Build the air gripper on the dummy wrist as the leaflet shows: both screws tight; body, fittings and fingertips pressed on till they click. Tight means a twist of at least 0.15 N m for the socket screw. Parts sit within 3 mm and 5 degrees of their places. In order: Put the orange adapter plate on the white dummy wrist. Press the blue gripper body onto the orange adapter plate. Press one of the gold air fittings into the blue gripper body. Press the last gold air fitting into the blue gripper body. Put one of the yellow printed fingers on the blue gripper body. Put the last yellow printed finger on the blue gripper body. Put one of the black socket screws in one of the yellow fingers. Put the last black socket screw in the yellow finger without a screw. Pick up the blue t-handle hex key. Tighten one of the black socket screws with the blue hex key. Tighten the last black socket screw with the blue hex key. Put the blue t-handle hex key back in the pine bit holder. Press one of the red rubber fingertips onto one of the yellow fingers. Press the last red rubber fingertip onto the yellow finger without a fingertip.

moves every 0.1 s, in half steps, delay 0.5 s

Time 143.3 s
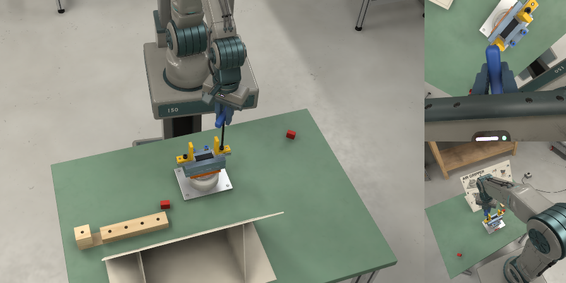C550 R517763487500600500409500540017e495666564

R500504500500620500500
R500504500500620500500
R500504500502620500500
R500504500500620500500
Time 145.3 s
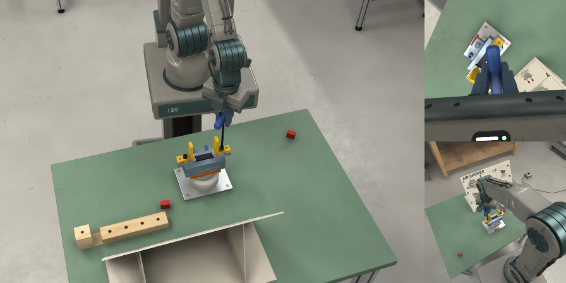C550 R516764487499600500575500434017e495666564

R500502500500620498500
R500502500500618498500
R500502500500610500500
R502502500500574500500
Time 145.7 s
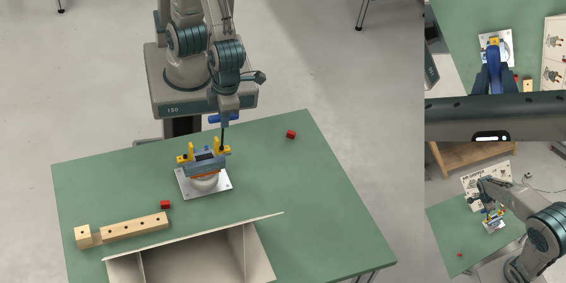C550 R516764487499600500503500400017e495666564

hold
hold
hold
R500494500
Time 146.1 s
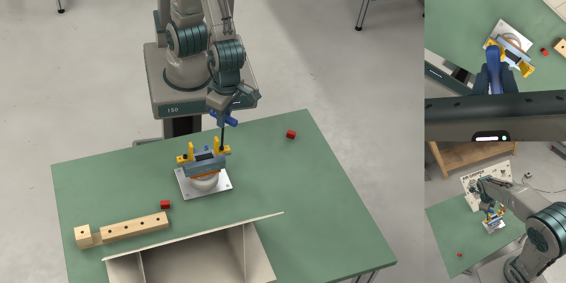C550 R516764487500600500423500436017e495666564

R500490500500492498500
R500488500500456498500
R500494500500412498500
R500498498500386500500
R500500498498382500500
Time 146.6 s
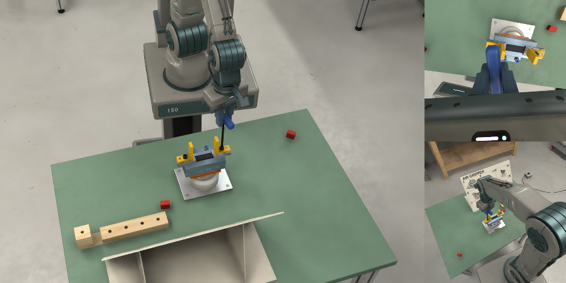C550 R516764487500600500415499448017e495666564

R500500500498382500500
R500500502500382500500
R500500500500382500500
R500500498500382500500
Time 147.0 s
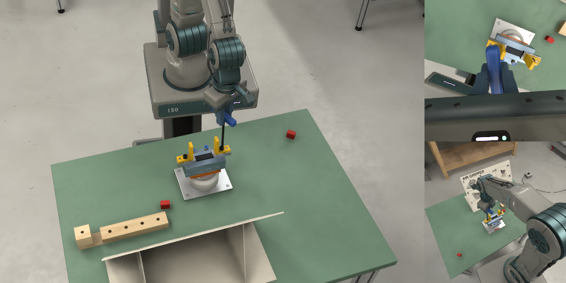C550 R516763487500600500441500419017e495666564

R500500500500382498500
R500500500500382500500
R500498500500382500500
R500498500500380500500
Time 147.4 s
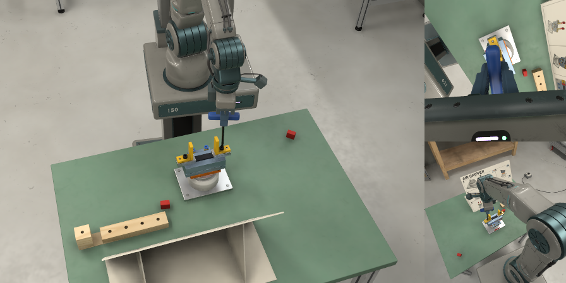C550 R517763487500600500529500404017e495666564

R500498500500380498500
R500500500500382500500
R498500500500382500500
R498500500500382500500
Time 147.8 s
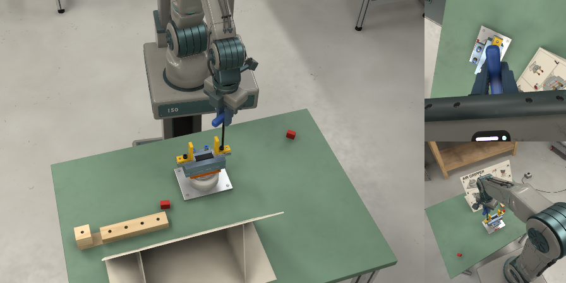C550 R517763487500600500584500446017e495666564

R500500500500380498500
R500500500498380500500
R500500500498382500500
R500500500500382500500
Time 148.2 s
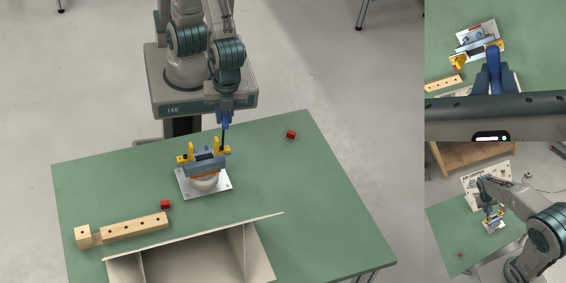C550 R517763487500600500597500525017e495666564

R500500500500382500500
R500500500500382500500
R500498502500382498500
R500498500500380498500
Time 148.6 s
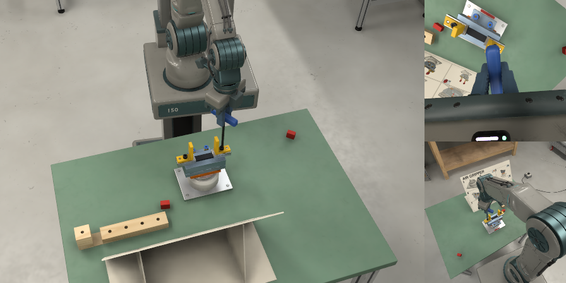C550 R516763487500600500547500588017e494666564

R500500500498380500500
R500500500498388500500
R500502500500428500500
R500504500500470500500
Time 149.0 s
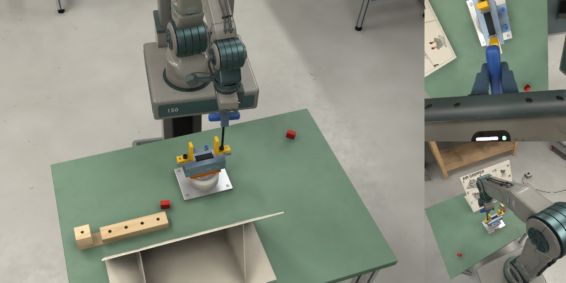C550 R517763487500600500468500595017e495666564

R500508500500494500500
R500510500500506500500
R500510500500544500500
R500504500500584500500
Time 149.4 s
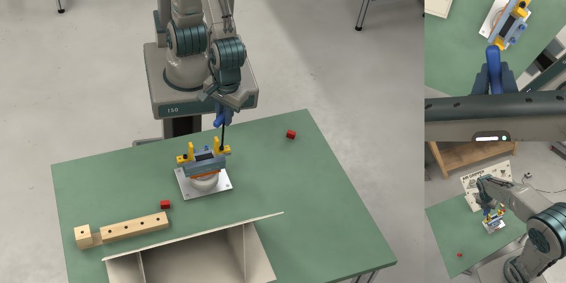C550 R517763487500600500410500544017e494666564

R500504500500610500500
R500504500500614500500
R500504500500616500500
R500504500500616500500
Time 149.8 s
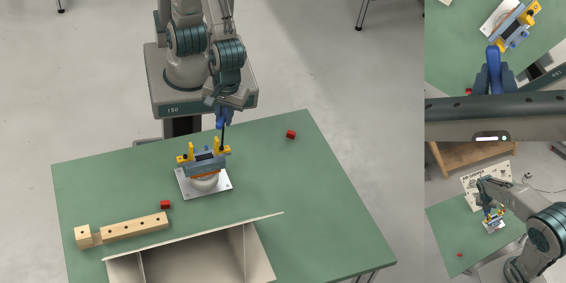C550 R517764487500600500409500542017e495666563

R500504500500616500500
R500504500500616500500
R500504500500616500500
R500502500500616498500
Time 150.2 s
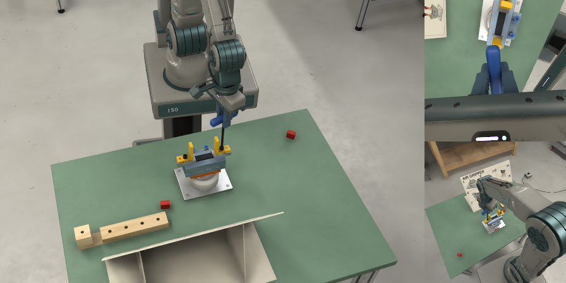C550 R516764487500600500460500592017e495666563

R500502500500616498500
R502502500500616500500
R502502500500614500500
R502502500500614500500
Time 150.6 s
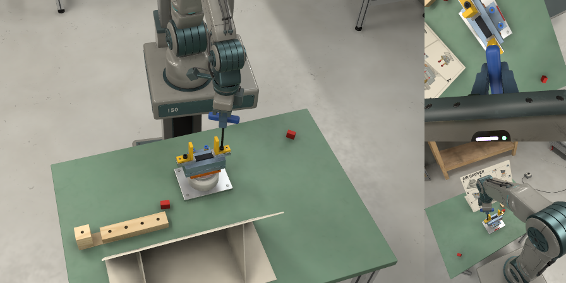C550 R516764487500600499546501589017e495666564

R500502500500614498500
R500502500500614498500
R500502500500614498500
R502502500500608500500
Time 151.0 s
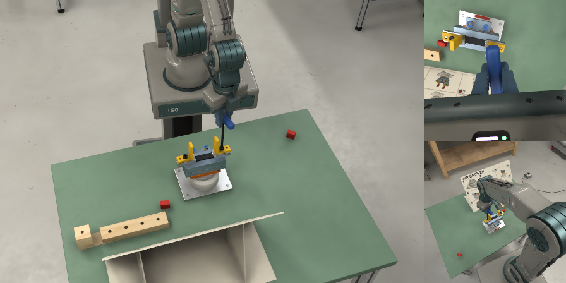C550 R516764487499600499596501529017e495666564

R502502500500572500500
hold
hold
hold
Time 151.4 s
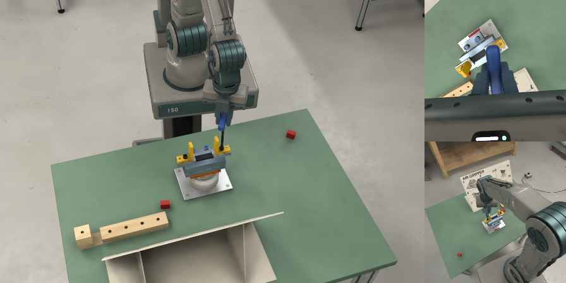C550 R516765487500600500588500453017e495666564

R500502500500514498500
R500502500500530498500
R500502500500538498500
R502502500500540500500
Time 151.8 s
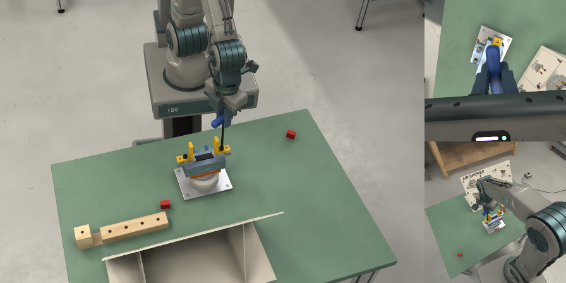C550 R516765487499600500569500428017e495666563

R502502500500540500500
R500502500500538498500
R500502500500538498500
R500502500500538498500
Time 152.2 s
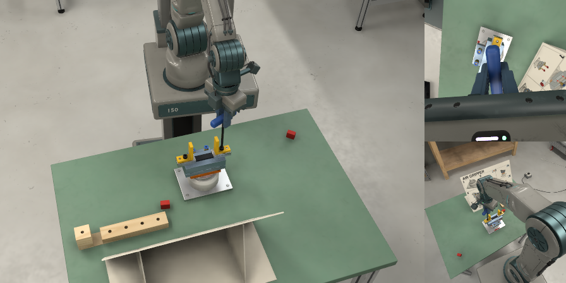C550 R516765487500600500559500419017e495666563

R502502500500540500500
R502502500500540500500
R502502500500538500500
R500502500500538498500
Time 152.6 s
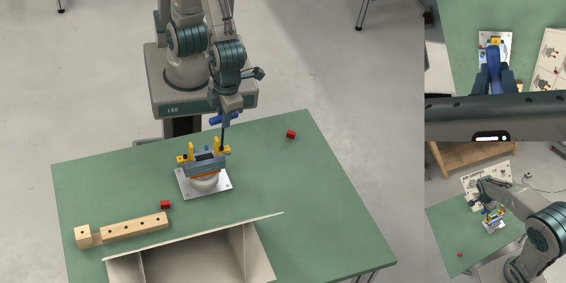C550 R516765487500600500532500405017e495666563

R500502500500538498500
R500502500500540500500
R502502500500540500500
R502502500500540500500
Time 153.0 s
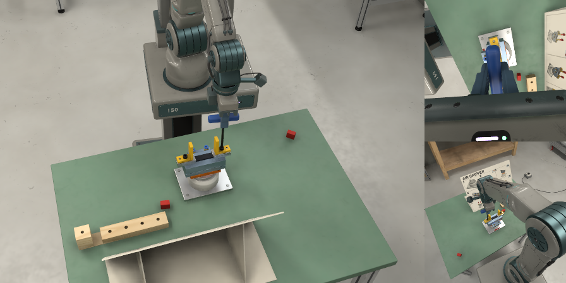C550 R516765487499600500508500400017e495666563

R500502500500538498500
R500502500500538498500
R500502500500538498500
R501502502500538500500
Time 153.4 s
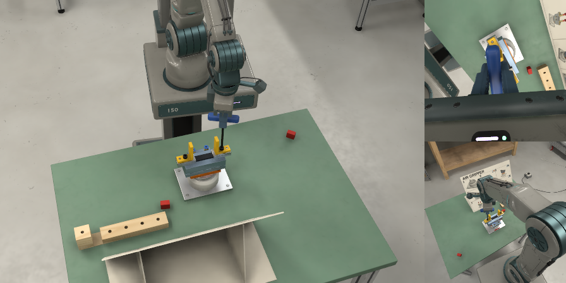C550 R516765487499600500477500403017e495666563

R501502502500530500500
R502502500500520500500
R500500500500496500500
hold
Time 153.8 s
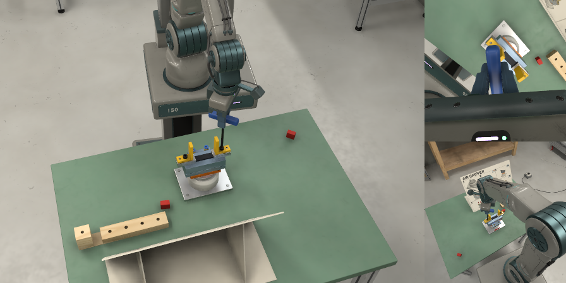C550 R516765487500600500452500412017e495666563

hold
hold
hold
R500500500500510500500
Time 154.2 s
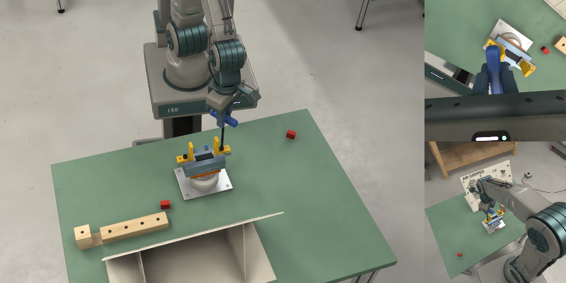C550 R517765487499600500441499419017e495666564

R500500500500518500500
R500500500500524500500
R500500500500524500500
hold
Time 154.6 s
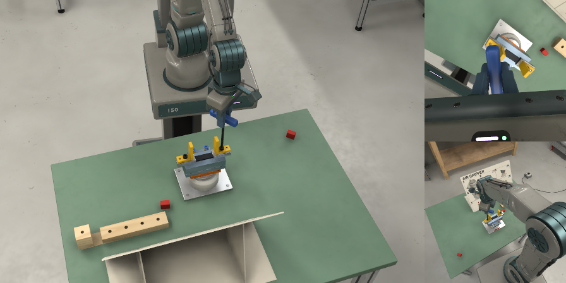C550 R516765488499600499444499417017e495666564

R500500500500508500500
hold
hold
R500500500500492500500
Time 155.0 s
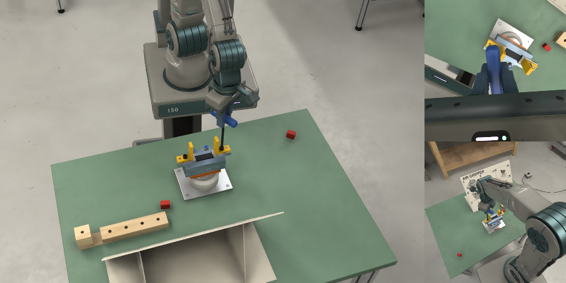C550 R516765488499600499433499426017e495666564

R500500500500484500500
R500500500500486500500
R500500500500492500500
hold
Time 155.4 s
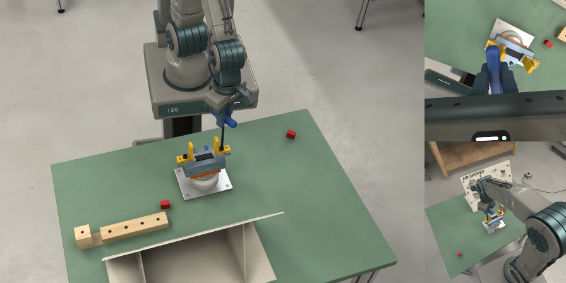C550 R516765487499600499431499428017e495666564

hold
R500478500
R500460498500496500500
R507462481500472500500
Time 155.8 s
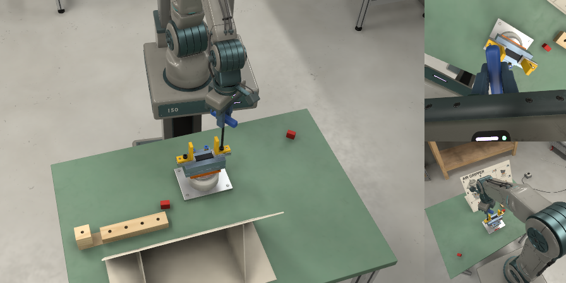C550 R517765487499600499437499422017e495666564

R510482459500444498500
R501498430500420498500
R479502412500408498500
R444508401498408500500
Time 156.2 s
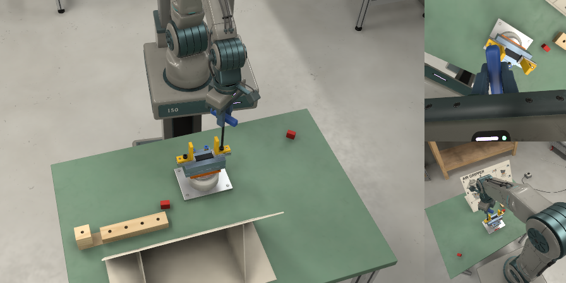C550 R517761487499600499438499421017e494666565

R414516398498418500500
R393522407498426500500
R385524417500432500500
R377524430498434500500
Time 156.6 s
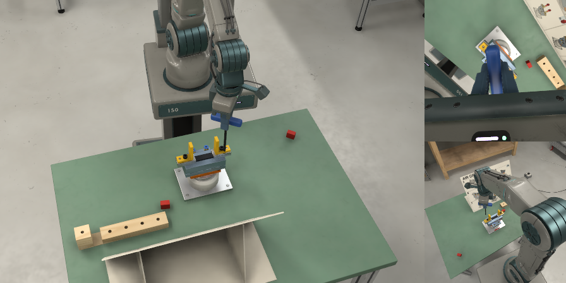C550 R515759473500600500491500400017e497668556

R370522443498434500500
R364520458498436500500
R362520467498436500500
R360522473498436500500
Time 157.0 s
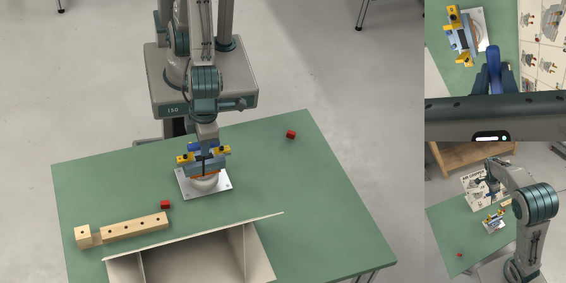C550 R497763457500600500535500406017e495673540

R360526475498434501500
R364532468500428502500
R368536459500420502500
R377542447498412500500
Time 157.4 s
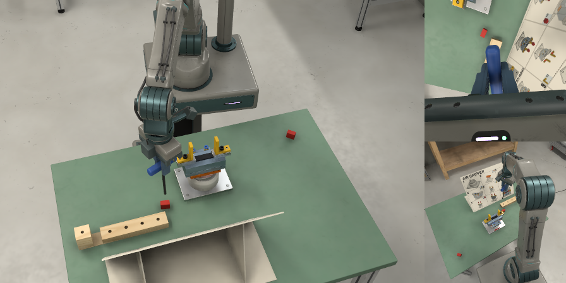C550 R470767447501600500572500430017e486678529

R387544443498410500500
R411540451498424501500
R437530462498444501500
R468514480498470501500
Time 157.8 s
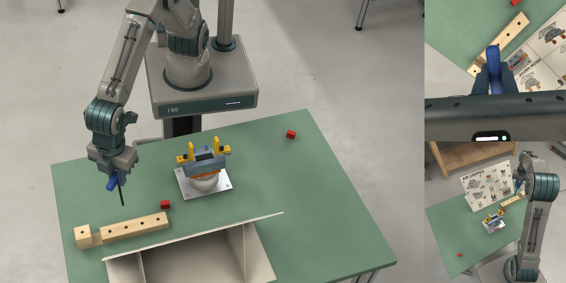C550 R443773441500600501596500473017e472686519

hold
hold
hold
hold
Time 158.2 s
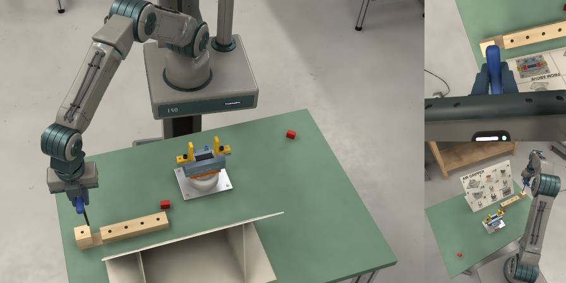C550 R424781432500600500597500525017e458700510

hold
R500504500
R500508500
R500512500
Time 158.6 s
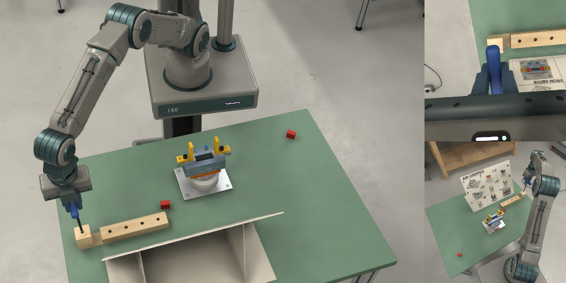C550 R422782431500600500596500529017e457702509

R500512500
R500512500
R500510500
R500510500
R500510502
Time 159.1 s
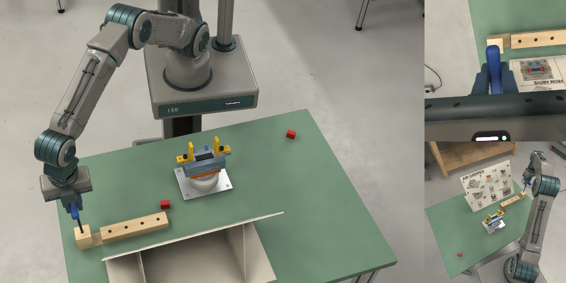C550 R422783431500600500596500529017e457702509

R500512500
R500510500
R500510500
R500510500
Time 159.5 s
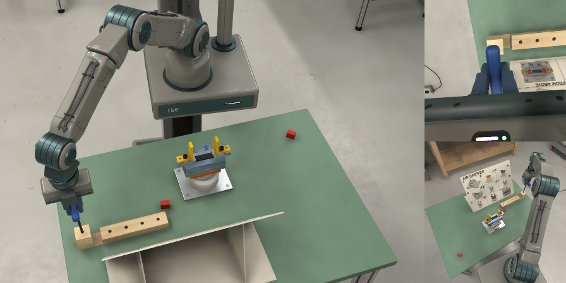C550 R422785431500600500596500529017e457703508

R500512500
R500512500
R502512500
R500512500
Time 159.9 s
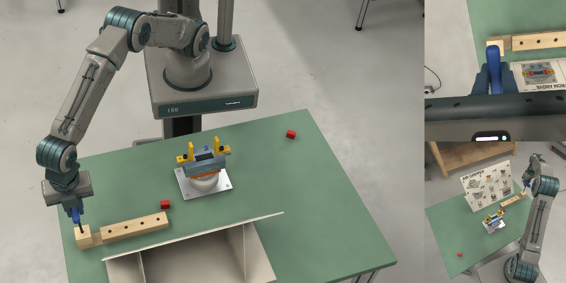C550 R422788431500600500596500529017e456703508

R500512500
R500510500
R500510502
R500510500
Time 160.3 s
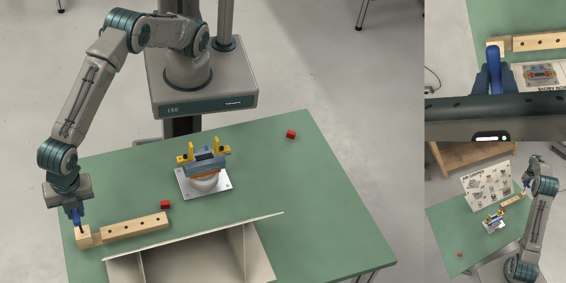C550 R422790431500600500596500529017e456704508

R500512500
R500510500
R500510500
R500510500
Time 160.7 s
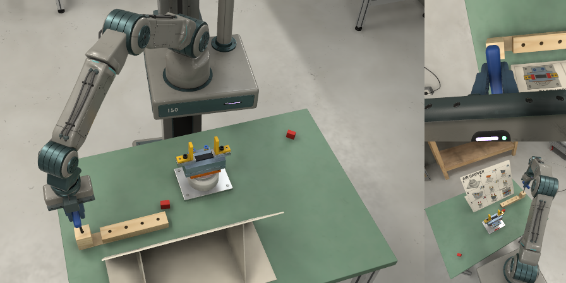C550 R422793431500600500596500529017e456705507

R500512500
R500510500
R500506500
hold
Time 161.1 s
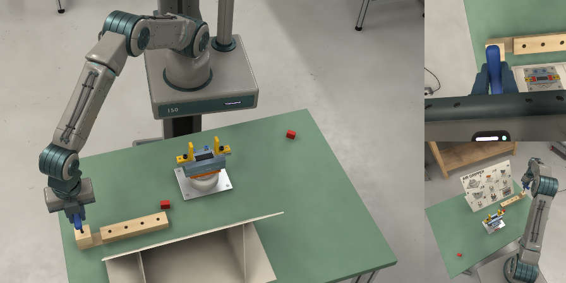C550 R422795431500600500596500529017e456706507

hold
hold
R500500500500500500519
hold
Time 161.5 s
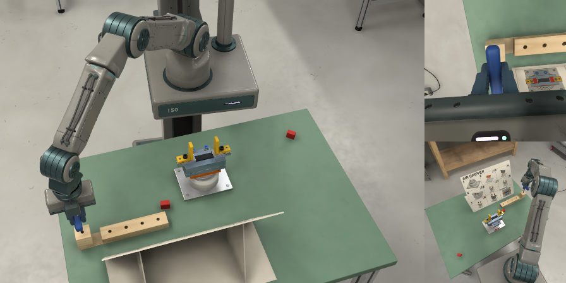C550 R422797431500600500596500529017e455706506

hold
hold
R500490500
R500468500
R500446500
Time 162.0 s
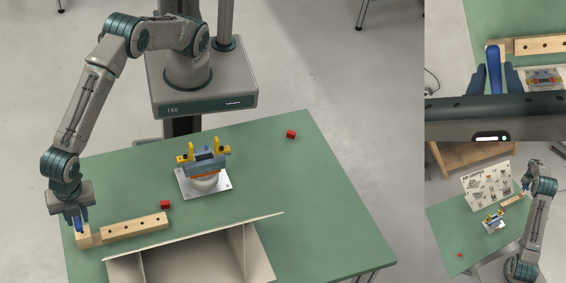C550 R422797431500600500596500529036e455706506

R502440500
R515450508
R544464523500502500500
R578476542500504500500e536438544
